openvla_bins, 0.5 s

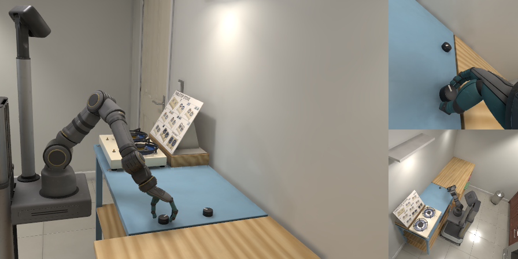R -109 299 1203, -7 97 24, 99 10 -12, 45, tips 13 12 105, 18 69 105, 4 69 105. Base. Camera 605, 7 -97 -24

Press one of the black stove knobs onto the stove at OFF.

128 128 128 128 128 128 117 128 133 128 128 124 128 128 124 128 128 128 128
